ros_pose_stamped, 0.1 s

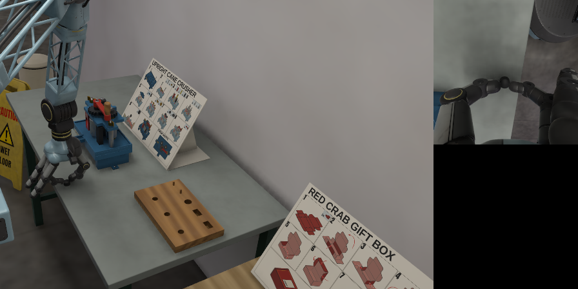R 420 399 16, 0 0 -100, -100 -1 0, 14, tips 0 -21 158, 30 114 166, 0 16 160, -30 114 166. Base. Camera 86 -879 973, 51 69 -52, 83 -54 10
pose: {position: {x: 0.4202, y: 0.3990, z: 0.0164}, orientation: {x: 0.711, y: -0.704, z: 0.002, w: 0.000}}
gripper: {position: 0.0139}
thumb: {thumb_x: 0.0000, thumb_y: -0.0214, thumb_z: 0.1578}
index: {index_x: 0.0303, index_y: 0.1139, index_z: 0.1660}
middle: {middle_x: 0.0000, middle_y: 0.0158, middle_z: 0.1603}
ring: {ring_x: -0.0303, ring_y: 0.1137, ring_z: 0.1661}
base: {forward: 0.0000, left: 0.0000, turn_left: 0.000}

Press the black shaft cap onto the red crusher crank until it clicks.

pose: {position: {x: 0.4213, y: 0.3992, z: 0.0451}, orientation: {x: 0.710, y: -0.704, z: 0.002, w: 0.000}}
gripper: {position: 0.0000}
thumb: {thumb_x: 0.0000, thumb_y: -0.0182, thumb_z: 0.1565}
index: {index_x: 0.0303, index_y: 0.1189, index_z: 0.1616}
middle: {middle_x: 0.0000, middle_y: 0.0101, middle_z: 0.1576}
ring: {ring_x: -0.0303, ring_y: 0.1188, ring_z: 0.1618}
base: {forward: 0.0001, left: 0.0000, turn_left: 0.000}
